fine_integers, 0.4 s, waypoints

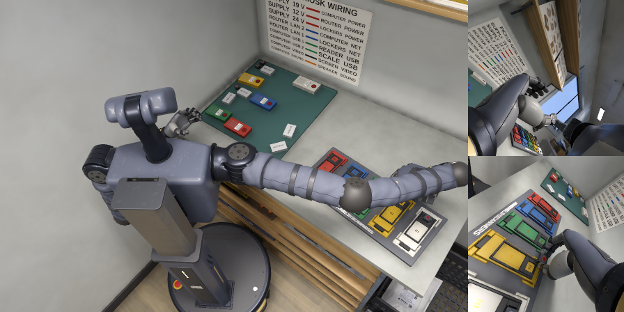R 113 -740 83, 0 0 -100, 65 76 0, 17, tips 15 30 124, 24 62 126, 6 62 125, -10 43 56, -22 41 51. L 268 -23 281, -52 -77 38, -85 41 -34, 52, tips 15 -14 124, 21 -80 125, 4 -80 125, -12 -81 122, -27 -83 109. Base. Camera -494 -379 1154, 57 17 -80, 9 -99 -15
11326,-73954,8335,10903,29417,23,1714,1499,2960,12401,2380,6198,12563,594,6151,12526,-998,4299,5588,-2171,4143,5070,26779,-2344,28125,3732,-12103,11815,5188,1515,-1351,12413,2098,-8048,12537,402,-8031,12508,-1246,-8083,12163,-2740,-8268,10909,0,0,0

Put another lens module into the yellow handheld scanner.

9759,-74854,7277,10904,29482,-56,257,1603,4456,11918,2265,5426,12340,558,5385,12206,-1010,4325,5571,-2132,4144,5068,26818,-2354,28114,3727,-12096,11815,5184,1520,-1284,12405,2095,-8041,12505,403,-8022,12481,-1249,-8046,12158,-2797,-8354,10966,0,0,2
